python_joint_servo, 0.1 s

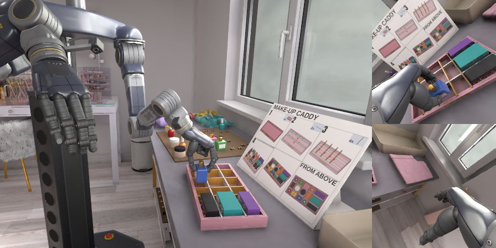R joints 81 69 -65 127 54 -100 49, 401 -331 1013, 0 0 -100, 94 -34 0, 96, tips 15 -12 123, 21 106 124, 4 106 125, -13 107 122, -28 104 102. L joints -33 25 -2 89 -33 -97 59, 493 48 828, 0 0 -100, -84 -55 0, 29, tips 15 -24 124, 23 -69 125, 6 -69 125, -10 -43 56, -22 -42 51. Torso joints 558. Base. Camera 762 -610 1143, -43 87 -24, 89 45 2
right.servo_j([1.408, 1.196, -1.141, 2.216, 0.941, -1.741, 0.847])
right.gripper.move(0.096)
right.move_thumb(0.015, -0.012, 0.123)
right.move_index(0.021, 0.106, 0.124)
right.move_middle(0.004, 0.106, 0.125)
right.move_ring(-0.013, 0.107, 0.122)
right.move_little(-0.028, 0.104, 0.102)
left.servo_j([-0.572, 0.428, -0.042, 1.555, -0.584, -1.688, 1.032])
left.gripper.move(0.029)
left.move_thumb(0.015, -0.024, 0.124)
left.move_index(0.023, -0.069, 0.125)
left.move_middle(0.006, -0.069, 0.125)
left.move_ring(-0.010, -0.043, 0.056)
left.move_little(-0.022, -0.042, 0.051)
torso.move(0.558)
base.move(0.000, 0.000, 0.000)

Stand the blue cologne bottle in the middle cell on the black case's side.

left.servo_j([-0.568, 0.417, -0.039, 1.558, -0.573, -1.672, 1.029])
left.gripper.move(0.014)
left.move_thumb(0.016, -0.037, 0.121)
left.move_index(0.023, -0.063, 0.124)
left.move_middle(0.006, -0.062, 0.123)
left.move_ring(-0.010, -0.042, 0.057)
left.move_little(-0.021, -0.042, 0.050)
